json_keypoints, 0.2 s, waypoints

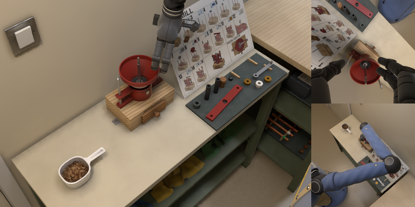R 701 -236 255, 13 4 -99, -37 93 -1, 89, tips 0 -61 177, 15 50 178, -15 49 177. Base. Camera 243 515 1095, 34 -53 -78, -84 -55 0
{"arm": {"points": [685.9, -241.8, 373.7, 721.3, -286.9, 255.1, 681.3, -186.0, 254.5], "thumb": [0.0, -61.5, 177.0], "index": [15.2, 50.2, 177.9], "middle": [-15.2, 48.9, 177.2]}, "base": [0.0, 0.0, 0.000]}

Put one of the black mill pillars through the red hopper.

{"arm": {"points": [663.7, -268.4, 337.1, 689.5, -298.4, 217.9, 662.0, -229.1, 217.8], "thumb": [0.0, -44.9, 172.5], "index": [15.2, 30.1, 160.4], "middle": [-15.2, 28.5, 160.0]}, "base": [-0.1, 0.0, -0.001]}
